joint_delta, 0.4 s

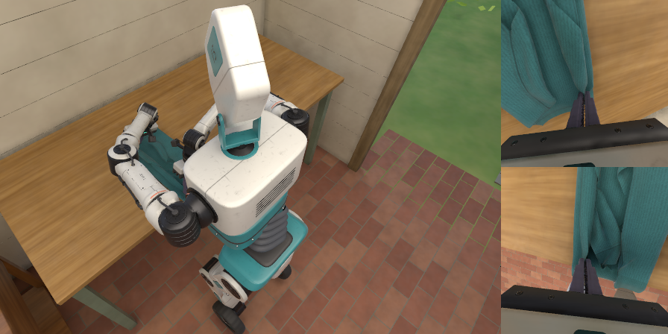R joints 82 17 -99 117 -106 67 -76, 313 55 25, 1 29 -96, -3 -96 -29, 3. L joints 85 -2 -105 49 -113 74 -127, 662 65 30, 40 25 -88, 3 96 29, 4. Torso joints 335. Base. Camera -301 388 1053, 39 -46 -79, -74 -67 2

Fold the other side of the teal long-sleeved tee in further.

R523435497452545563509515 L499551531548520460507514 B500500500
